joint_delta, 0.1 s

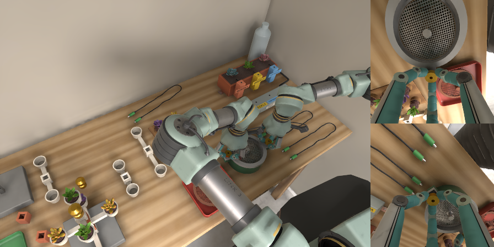R joints 87 26 -97 105 -126 100 121, 461 -81 76, 0 0 -100, -33 95 0, 19, tips 0 -16 146, 16 9 146, -15 9 146. L joints 100 22 -116 104 -108 78 -104, 471 86 77, 0 0 -100, -94 -34 0, 19, tips 0 15 146, 15 -10 146, -17 -10 145. Torso joints 370. Base. Camera 94 461 918, 54 -27 -80, -41 -91 3

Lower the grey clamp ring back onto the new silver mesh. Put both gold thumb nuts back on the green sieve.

R460503551500451555804485t501514493i478490487m518490490 L518493473502525469178485t499487493i482512489m520509488
